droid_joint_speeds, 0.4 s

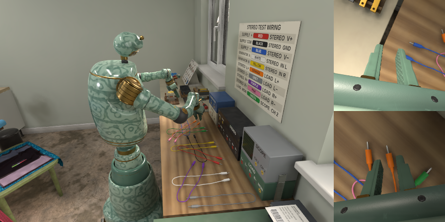R joints 60 -2 -65 66 62 -84 42, 554 86 55, 30 27 -92, 66 -75 0, 23. L joints 42 63 -38 126 86 -106 83, 465 316 175, 40 2 -91, 1 -100 -2, 23. Torso joints 313. Base. Camera 43 -1126 707, 20 89 -41, 97 -25 -7

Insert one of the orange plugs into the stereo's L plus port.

[-0.07, -0.05, -0.04, -0.22, -0.13, 0.28, -0.19, 0.79, 0.00, 0.00, 0.00, 0.00, 0.00, 0.00, 0.00, 0.80, 0.000, 0.000, 0.000, 0.000]
